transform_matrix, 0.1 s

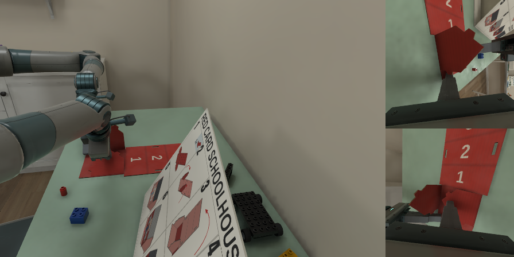R 471 -244 879, 12 56 -82, -17 -80 -57, 0. L 414 -180 868, -15 -70 -70, -15 -69 71, 0. Camera 425 -926 1317, 41 79 -46, 90 -43 5
right matrix: 0.977 -0.172 0.123 0.471 -0.211 -0.802 0.559 -0.244 0.002 -0.572 -0.820 0.879; gripper: 0.000
left matrix: 0.977 -0.148 -0.150 0.414 -0.211 -0.686 -0.696 -0.180 0.000 0.712 -0.702 0.868; gripper: 0.000

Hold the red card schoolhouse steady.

right matrix: 0.977 -0.172 0.122 0.472 -0.211 -0.801 0.560 -0.244 0.001 -0.573 -0.820 0.879
left matrix: 0.978 -0.147 -0.151 0.414 -0.211 -0.691 -0.692 -0.179 -0.003 0.708 -0.706 0.863
